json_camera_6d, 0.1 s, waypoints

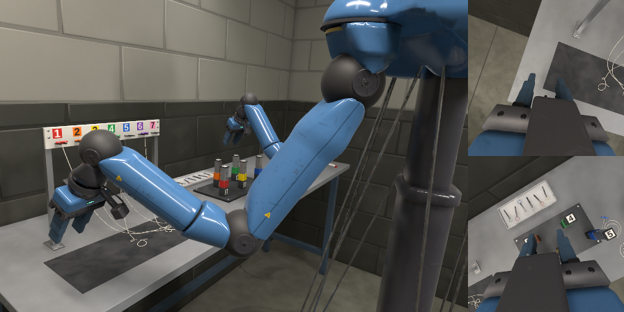R -16 -66 1421, -35 71 61, 82 -8 57, 43. L -358 159 667, -50 77 40, 44 -17 88, 43. Base. Camera 469, 5 -97 -22
{"right": {"position": [-0.016, -0.066, 1.421], "rotation": [-0.455, -0.697, 0.554, 0.818, -0.081, 0.570], "gripper": 0.043}, "left": {"position": [-0.358, 0.159, 0.667], "rotation": [-0.747, -0.614, 0.254, 0.443, -0.174, 0.880], "gripper": 0.043}, "base": [0.000, 0.000, 0.000]}

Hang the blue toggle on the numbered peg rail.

{"right": {"position": [0.011, -0.067, 1.461], "rotation": [-0.430, -0.674, 0.601, 0.847, -0.070, 0.527], "gripper": 0.043}, "left": {"position": [-0.357, 0.160, 0.666], "rotation": [-0.744, -0.618, 0.254, 0.447, -0.176, 0.877], "gripper": 0.043}, "base": [0.000, 0.000, 0.001]}
